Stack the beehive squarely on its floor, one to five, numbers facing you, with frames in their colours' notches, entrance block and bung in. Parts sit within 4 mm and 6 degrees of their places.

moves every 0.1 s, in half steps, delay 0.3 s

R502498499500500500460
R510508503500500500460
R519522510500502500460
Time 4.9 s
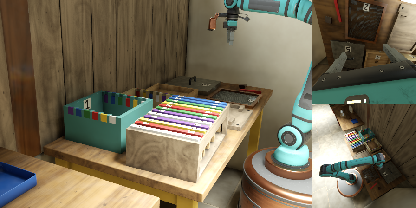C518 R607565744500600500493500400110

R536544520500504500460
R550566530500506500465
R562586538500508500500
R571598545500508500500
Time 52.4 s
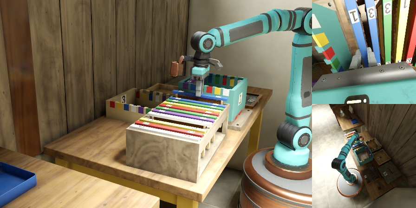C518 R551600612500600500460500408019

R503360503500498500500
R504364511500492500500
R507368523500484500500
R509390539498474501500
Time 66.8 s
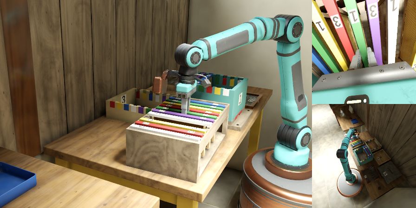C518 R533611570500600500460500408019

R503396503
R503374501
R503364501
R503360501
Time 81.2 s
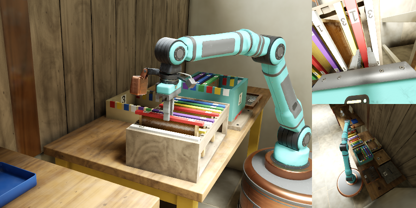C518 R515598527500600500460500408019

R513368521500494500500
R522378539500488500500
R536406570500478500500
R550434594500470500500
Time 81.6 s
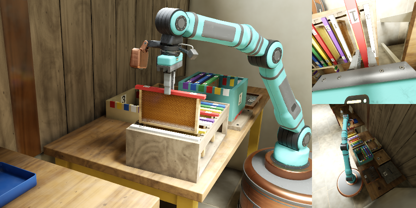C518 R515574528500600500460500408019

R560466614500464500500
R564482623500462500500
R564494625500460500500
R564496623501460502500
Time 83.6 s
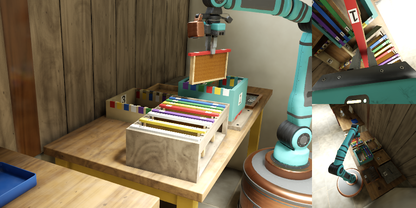C518 R563559626500600499564500424019

R558508615500464500500
R553516602500468500500
R542516578502474499500
R529514557502482499500
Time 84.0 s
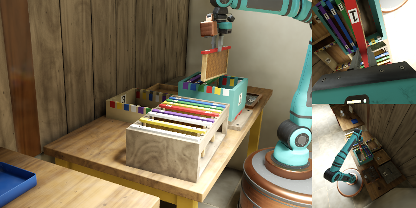C518 R573560648500600499581500441019

R516506530
R507502512
R503498503
hold
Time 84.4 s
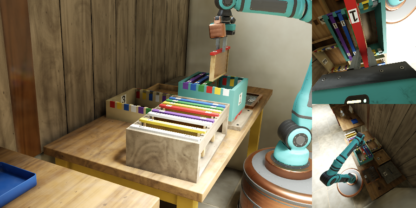C518 R580563662500600500589500454019

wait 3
R502498499
R501498497
hold
R502498499
hold
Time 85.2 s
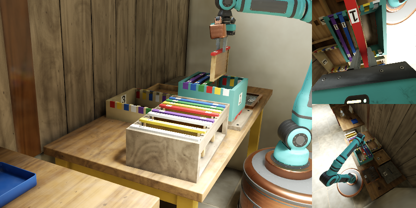C518 R580563663500600500589500455019

hold
R502514499
R501532497
R501560497
R502580499
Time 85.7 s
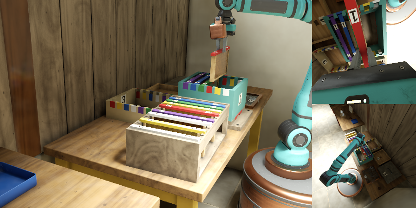C518 R580564662500600500589500455019

R502600499
R502610499
R504606499
R504596500
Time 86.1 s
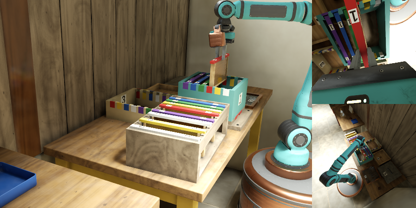C518 R580577662500600500589500455019

R503572501
R503550501
R502524499
R502508499
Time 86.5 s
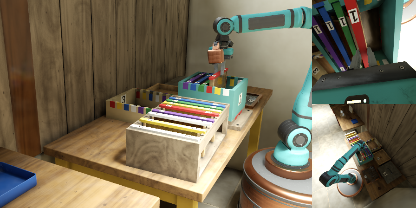C518 R580595662500600500589500455019

hold
hold
hold
R503498501
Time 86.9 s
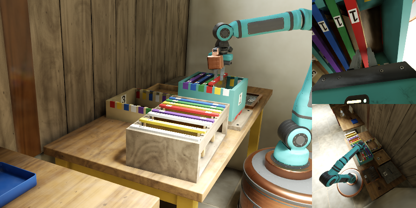C518 R580598662500600500589500455019

R502500499
R502504499500498500500
R502508499
R503510501
R503510501
R502510499
R502512499
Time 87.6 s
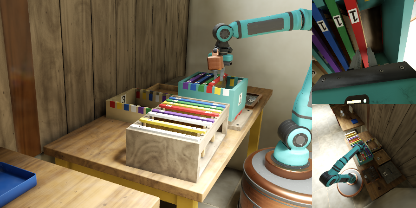C518 R580600662500600500589500455019

R502512499
hold
hold
hold
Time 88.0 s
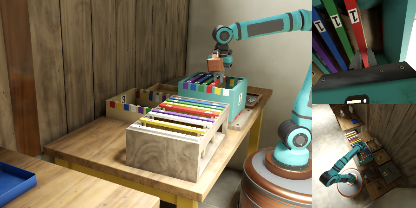C518 R580602662500600500589500455019

R503500501500500500510
R503500501500500500508
hold
hold
R500498500
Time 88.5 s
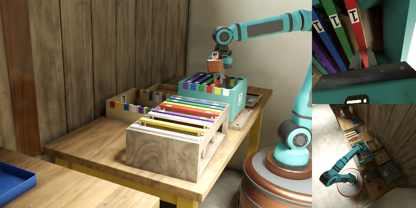C518 R580603662500600500589500455029

hold
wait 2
R502480499
R502460499
R501428497500502500500
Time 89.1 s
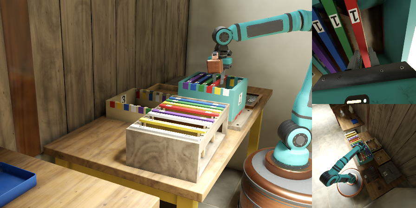C518 R580603662500600500589500455027

R499410492500506500500
R491408478500512500500
R482424464500520500500
R472454446500530500500
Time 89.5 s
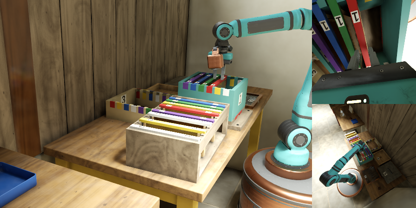C518 R580593661500600500589500454027

R465480432500538500500
R461498423500544500500
R458508422500546500500
R458512422498546501500
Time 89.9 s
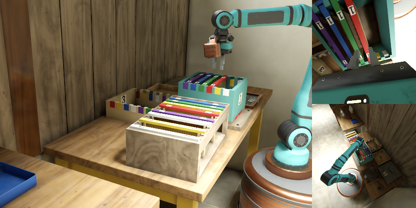C518 R576584655500600500582500443027

R458514422498546501500
R460514421499546503500
R459514419500546500500
R460514421500546500500
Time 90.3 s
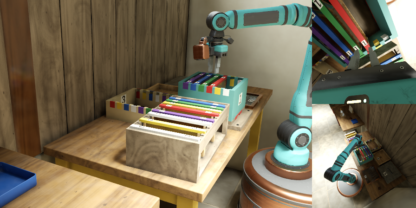C518 R568585639501600500561500421027

R458516420500546500500
R458516422499544503500
R458518422498544501500
R458520422498546501500
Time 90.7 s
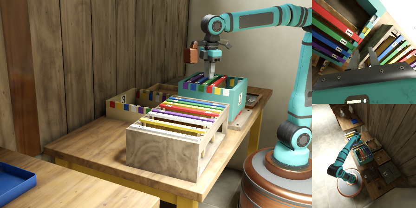C518 R561588625501600501536500407027

R458520422498546501500
R458520422500546500500
R458520422500546500500
R458520422500546500500
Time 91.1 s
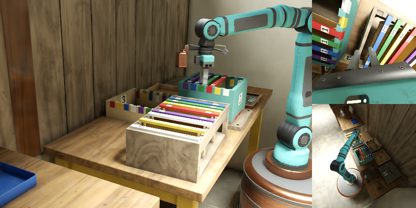C518 R554592613500600500513500401027

R459522424498544501500
R463524429498542501500
R466528436498538501500
R474526450500530500500
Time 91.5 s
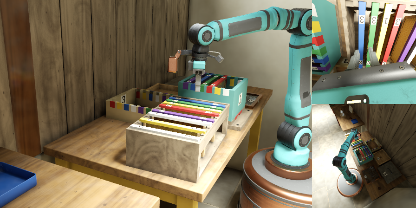C518 R547596599501600500485501401027

R482520466500520500500
R493510481
R498502494499504503500
hold
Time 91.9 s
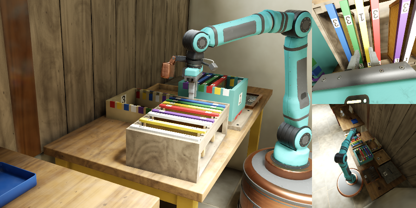C518 R541601588501600500464500407027

hold
R501496502500500500500
hold
hold
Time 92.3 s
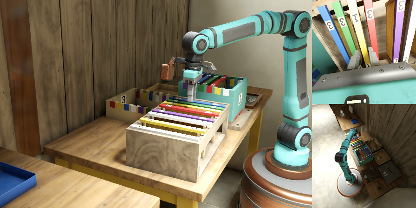C518 R540602586500600500461500408027

hold
hold
R503496503
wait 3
R501508504
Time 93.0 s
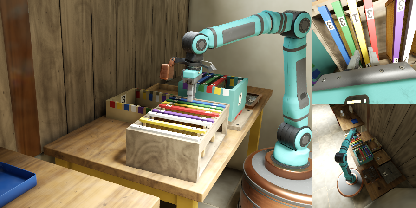C518 R540602586500600500461500408027

R502520506
R502534506
R503542503
R503538501
R503528501
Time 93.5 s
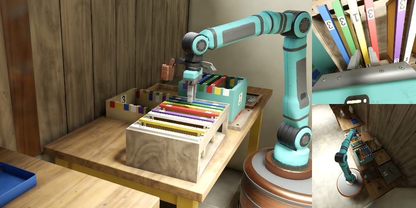C518 R540604587500600500461500408027

R503514501
hold
hold
R501498502
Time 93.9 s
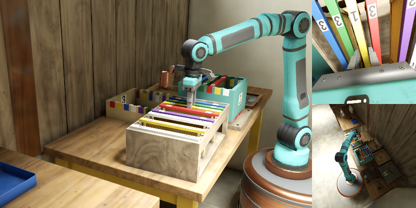C518 R540610587500600500461500408027

hold
hold
hold
R503496501500500500473
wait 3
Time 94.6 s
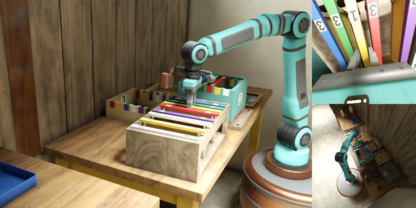C518 R540611587500600500461500408027

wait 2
R501478502
R501456502
R503422503
R503396503
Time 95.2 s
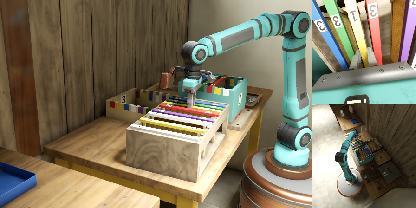C518 R540611587500600500461500408019

R503376501
R501366502
R503362501
R504360505
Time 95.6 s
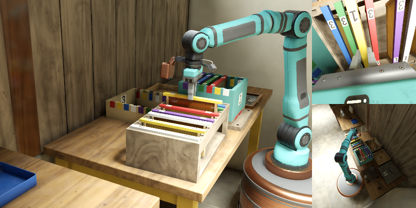C518 R540598587500600500461500408019

R512364515500494500500
R519374527500484500500
R533400545500472500500
R543430560500464500500
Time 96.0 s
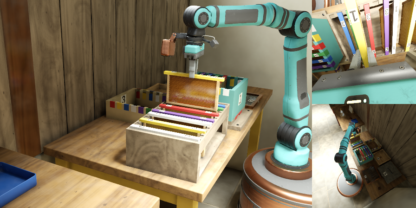C518 R541571587500600500461500408019

R552458572500458500500
R555474575500456500500
R556482577500454500500
R556486577500454500500
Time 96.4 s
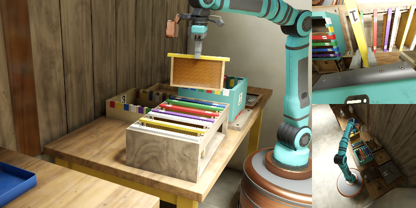C518 R547558597500600500480500402019

R557490579500454500500
R557494579500454500500
R557498579500454500500
R557502579500452500500
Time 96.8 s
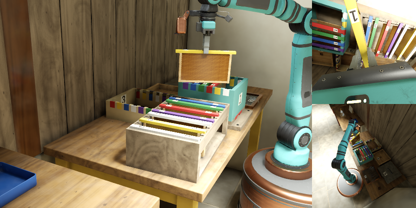C518 R556555610500600500508500400019

R556504577500452500500
R556504577500454500500
R556506577500454500500
R555506579500454500500
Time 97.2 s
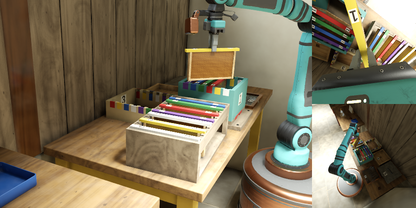C518 R565556624500600500537500407019

R555508579500454500500
R556506577500454500500
R556506577502454499500
R555508575502454499500
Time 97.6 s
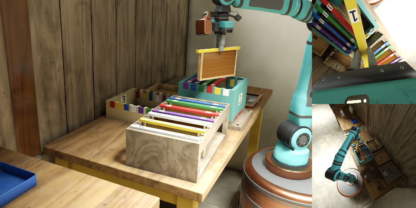C518 R575558637500600500561500421019

R552514572500456500500
R547520563500460500500
R537520550500470500500
R527516537503478501500
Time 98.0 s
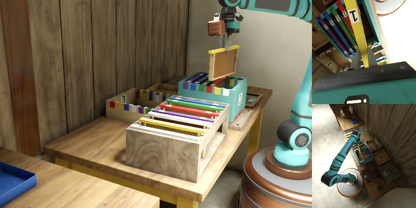C518 R583559649500600500579500438019

R516508519
hold
hold
hold
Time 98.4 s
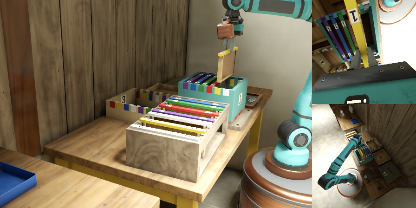C518 R588563658500600500589500454019

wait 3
R502498499
hold
hold
R503514497
R505532496500498500500
R505560496
R504580499
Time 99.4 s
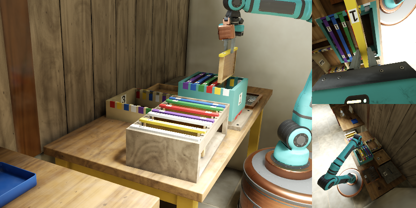C518 R589563658500600501589500454019

R502600499
R502610499
R502606499
R503594501
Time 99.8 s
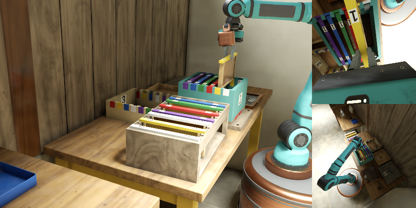C518 R589572657500600501589500455019

R503572501
R503550501
R502526499
hold
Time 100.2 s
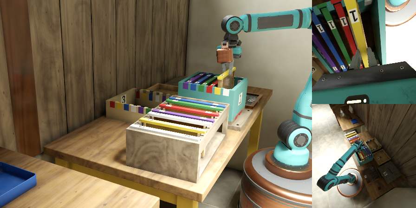C518 R589593657500600501589500455019

hold
hold
hold
hold
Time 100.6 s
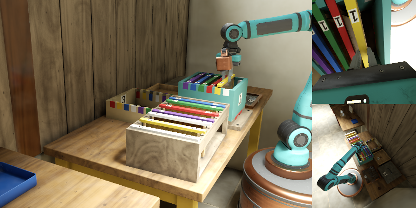C518 R589598657500600501589500455019

R501500502
R501504502
R500508500
R502510499
R502512499
R503512501
R503512501
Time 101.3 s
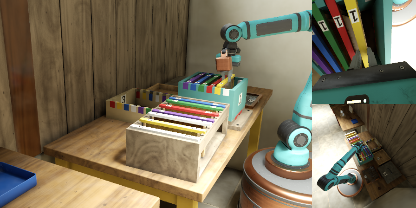C518 R589599657500600501589500455019

R502510499
R502506499
hold
hold
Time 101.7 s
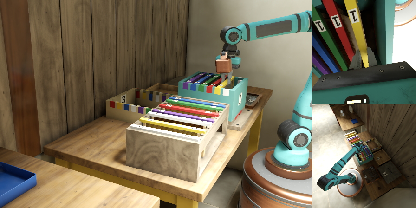C518 R589602657500600501589500455019

R502498499
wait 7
R502498499500500500510
R502498499500500500508
hold
hold
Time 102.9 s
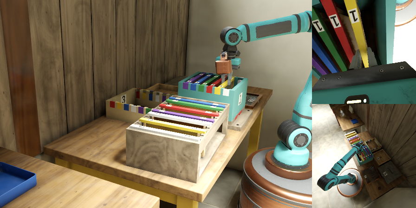C518 R589603657500600500589500455019

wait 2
R503482501
R503462501
R499430496500502500500
R496412489500506500500
